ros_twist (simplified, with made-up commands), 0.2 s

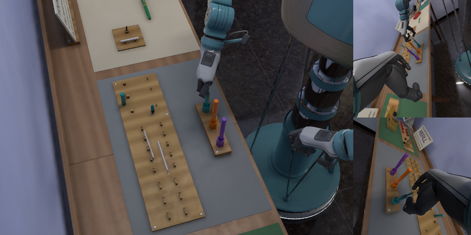R 341 -255 114, 0 0 -100, 96 26 0, 14, tips 17 26 107, 17 66 108, 7 43 68. L 421 99 206, 0 0 -100, 0 100 0, 29, tips 16 -17 107, 16 -77 108, 6 -44 75. Base. Camera 1018 160 1097, -45 -35 -82, -62 79 0

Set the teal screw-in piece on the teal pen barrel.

right_twist: {linear: {x: 0.000, y: 0.000, z: 0.000}, angular: {x: 0.00, y: 0.00, z: 0.00}}
right_gripper: {position: 0.029}
right_thumb: {thumb_x: -0.006, thumb_y: -0.015, thumb_z: 0.003}
right_index: {index_x: -0.003, index_y: 0.016, index_z: 0.000}
right_middle: {middle_x: -0.005, middle_y: 0.003, middle_z: 0.009}
left_twist: {linear: {x: 0.000, y: 0.000, z: 0.000}, angular: {x: 0.00, y: 0.00, z: 0.00}}
left_gripper: {position: 0.029}
left_thumb: {thumb_x: 0.000, thumb_y: 0.000, thumb_z: 0.000}
left_index: {index_x: 0.000, index_y: 0.000, index_z: 0.000}
left_middle: {middle_x: 0.000, middle_y: 0.000, middle_z: 0.000}
cmd_vel: {linear: {x: 0.000, y: 0.000}, angular: {z: 0.00}}
